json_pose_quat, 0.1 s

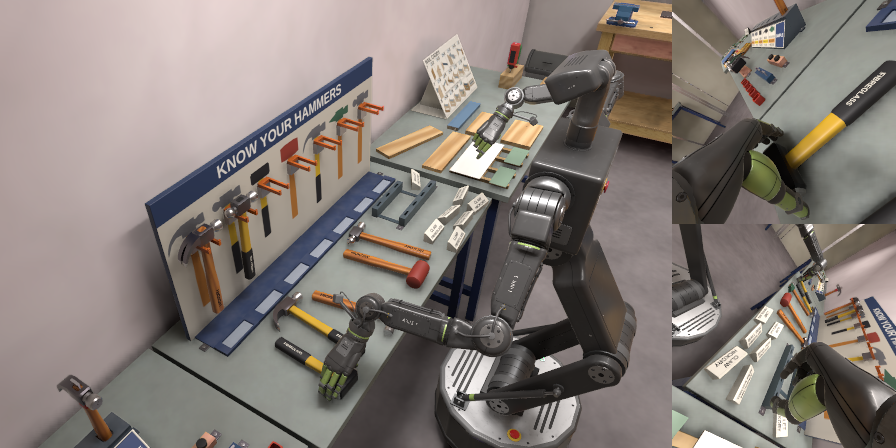R 356 -373 200, 35 0 -94, 0 100 0, 17, tips 15 25 124, 16 69 125, 6 44 75, -10 40 66, -21 39 60. L 361 617 29, -3 2 -100, -24 -97 -1, 96, tips 15 12 123, 21 -106 124, 4 -106 125, -12 -107 121, -27 -102 103. Base. Camera -79 1291 1186, 43 -66 -62, -85 -53 -2
{"right": {"position": [0.356, -0.373, 0.200], "rotation": [0.176, 0.002, 0.984, -0.001], "gripper": 0.017, "thumb": [0.015, 0.025, 0.124], "index": [0.016, 0.069, 0.125], "middle": [0.006, 0.044, 0.075], "ring": [-0.010, 0.040, 0.066], "little": [-0.021, 0.039, 0.060]}, "left": {"position": [0.361, 0.617, 0.029], "rotation": [0.008, -0.992, 0.123, 0.016], "gripper": 0.096, "thumb": [0.015, 0.012, 0.123], "index": [0.021, -0.106, 0.124], "middle": [0.004, -0.106, 0.125], "ring": [-0.012, -0.107, 0.121], "little": [-0.027, -0.102, 0.103]}, "base": [0.000, 0.000, 0.000]}

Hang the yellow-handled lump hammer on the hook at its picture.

{"right": {"index": [0.015, 0.069, 0.125], "middle": [0.006, 0.043, 0.075], "ring": [-0.010, 0.040, 0.065]}, "left": {"position": [0.361, 0.616, 0.016], "rotation": [0.008, -0.992, 0.122, 0.015], "thumb": [0.016, 0.013, 0.122], "index": [0.021, -0.105, 0.124], "ring": [-0.013, -0.107, 0.122], "little": [-0.028, -0.104, 0.102]}}
